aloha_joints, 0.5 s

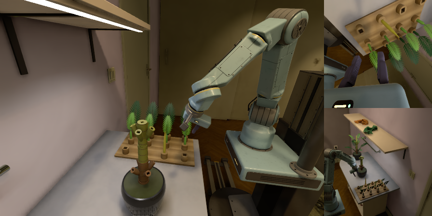R joints -62 21 -31 118 -34 47 133, 450 194 1000, 30 -30 -91, 94 -4 33, 39. Torso joints 499. Base. Camera 470 763 1313, 13 -91 -38, -99 -15 3
[-1.088, 0.367, -0.543, 2.062, -0.594, 0.816, 2.313, 0.54, 0.499, 0.000, 0.000, 0.000]

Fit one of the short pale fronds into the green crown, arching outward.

[-1.169, 0.687, -0.628, 2.181, -0.879, 0.812, 2.313, 0.54, 0.499, 0.000, 0.000, 0.000]
